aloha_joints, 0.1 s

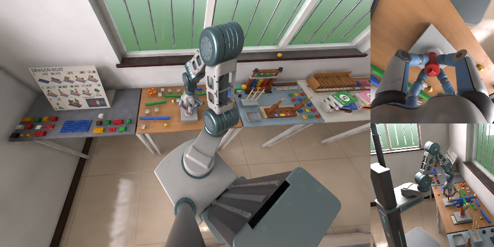R joints 67 -57 16 138 0 26 -66, 385 -200 828, 0 1 -100, 56 83 1, 28, tips 0 -24 156, 24 0 156, 0 23 156, -24 0 156. Torso joints 575. Base. Head -36 61. Camera -8 124 1529, 39 -29 -88, -59 -80 0
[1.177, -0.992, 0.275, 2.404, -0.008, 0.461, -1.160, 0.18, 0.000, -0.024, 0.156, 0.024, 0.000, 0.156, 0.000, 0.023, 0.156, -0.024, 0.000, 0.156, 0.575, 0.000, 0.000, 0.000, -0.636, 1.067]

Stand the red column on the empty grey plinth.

[1.177, -0.990, 0.272, 2.402, -0.008, 0.465, -1.162, 0.08, 0.000, -0.016, 0.152, 0.010, 0.000, 0.149, 0.000, 0.010, 0.149, -0.010, 0.000, 0.149, 0.575, 0.000, 0.000, -0.001, -0.636, 1.066]
